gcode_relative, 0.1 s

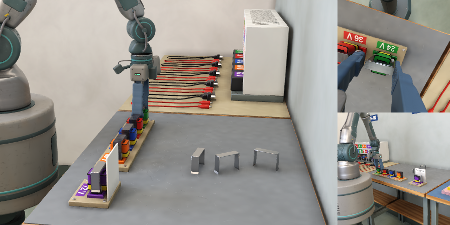R 439 2 52, 1 -1 -100, 40 92 -1, 67. Camera 152 -1392 481, 25 92 -29, 97 -26 0

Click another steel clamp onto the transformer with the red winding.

G91 G1 X0.1 Y0.4 Z9.1
